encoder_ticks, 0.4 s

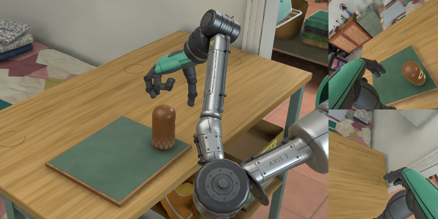R joints 115 9 -70 65 -114 96 -129, 594 15 355, 0 0 -100, 100 0 0, 96, tips 15 -12 123, 21 106 124, 4 106 125, -13 107 122, -28 104 102. L joints 2 68 37 132 55 -110 53, 385 428 209, 0 0 -100, -79 -61 0, 76, tips 15 -2 124, 24 -92 125, 6 -93 125, -10 -40 66, -22 -39 59. Torso joints 240. Camera -470 880 753, 77 -39 -52, -44 -90 3
3359,2150,1247,2787,749,3141,585,96,15,-12,123,21,106,124,4,106,125,-13,107,122,-28,104,102,2072,2821,2468,3547,2679,801,2653,76,15,-2,124,24,-92,125,6,-93,125,-10,-40,66,-22,-39,59,240

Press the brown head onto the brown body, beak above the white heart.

done
